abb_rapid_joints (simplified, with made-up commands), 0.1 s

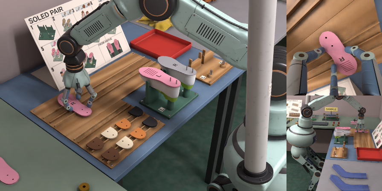R joints -22 50 70 -5 51 -2, 554 233 24, 0 0 -100, 89 45 0, 60, tips 0 -36 147, 35 20 147, -33 18 147. Torso joints 223. Base. Camera -301 861 849, 52 -60 -61, -75 -66 1
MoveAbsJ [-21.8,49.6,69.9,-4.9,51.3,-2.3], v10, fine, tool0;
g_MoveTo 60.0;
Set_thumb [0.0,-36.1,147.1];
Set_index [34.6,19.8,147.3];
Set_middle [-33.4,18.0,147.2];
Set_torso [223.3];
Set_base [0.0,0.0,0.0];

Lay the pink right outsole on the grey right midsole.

MoveAbsJ [-21.8,49.7,69.8,-4.9,51.3,-2.3], v10, fine, tool0;
g_MoveTo 42.5;
Set_thumb [0.0,-30.1,145.1];
Set_index [24.6,14.8,144.3];
Set_middle [-25.5,14.1,144.2];
Set_base [0.1,0.0,0.0];
